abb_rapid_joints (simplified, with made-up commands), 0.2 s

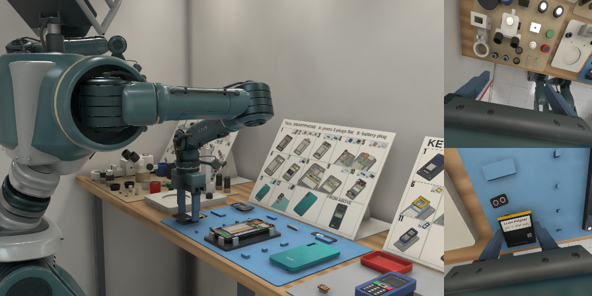R joints 90 15 -113 105 -96 69 -87, 366 -13 26, 0 0 -100, -1 -100 0, 61. L joints -6 110 18 105 113 -96 21, 366 430 295, 0 0 -100, 0 -100 0, 110. Torso joints 342. Base. Camera -278 -1026 415, 59 79 -17, 80 -60 1
T_ROB_R: MoveAbsJ [90.2,14.8,-112.6,105.5,-96.3,68.5,-87.3], v10, fine, tool0;
T_ROB_R: g_MoveTo 61.4;
T_ROB_L: MoveAbsJ [-5.7,110.4,18.3,105.1,112.8,-95.8,20.7], v10, fine, tool0;
T_ROB_L: g_MoveTo 110.0;
Set_torso [342.0];
Set_base [0.0,0.0,0.0];

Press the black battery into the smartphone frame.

T_ROB_R: MoveAbsJ [92.0,20.0,-112.5,108.7,-95.5,69.0,-89.9], v200, fine, tool0;
T_ROB_R: g_MoveTo 58.5;
T_ROB_L: MoveAbsJ [-5.7,110.4,18.3,105.2,112.9,-95.8,20.7], v10, fine, tool0;
Set_base [0.0,0.1,0.0];
